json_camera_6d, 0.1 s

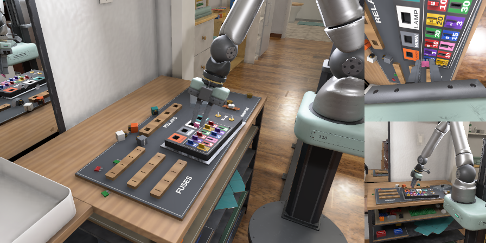R 50 -3 851, -30 89 35, 89 39 -23, 17. Base. Camera 521, 0 -87 -49
{"arm": {"position": [0.050, -0.003, 0.851], "rotation": [0.335, -0.241, 0.911, 0.893, 0.389, -0.226], "gripper": 0.017}, "base": [0.000, 0.000, 0.000]}

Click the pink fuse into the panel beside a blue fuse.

{"arm": {"position": [0.078, 0.001, 0.857], "rotation": [0.375, -0.090, 0.923, 0.875, 0.362, -0.321], "gripper": 0.000}, "base": [0.000, 0.000, 0.000]}
